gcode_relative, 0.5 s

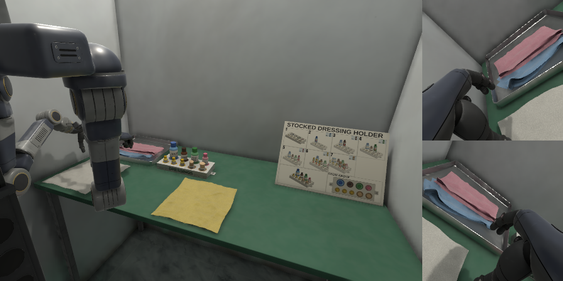R 446 69 107, 23 4 -97, 97 3 23, 82, tips 15 -1 125, 23 95 125, 6 96 126, -10 40 66, -22 39 59. L 451 269 110, 24 0 -97, -97 0 -24, 82, tips 15 2 125, 24 -95 126, 7 -95 125, -10 -40 66, -21 -39 59. Base. Camera -319 -621 541, 89 29 -36, 32 -95 3

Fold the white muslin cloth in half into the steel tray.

T1 G91 G1 X-67.4 Y16.1 Z-21.2 A1.7 B11.5 C2.3 S82.0
T2 G91 G1 X-66.2 Y8.9 Z-21.6 A0.3 B11.8 C0.0 S82.4
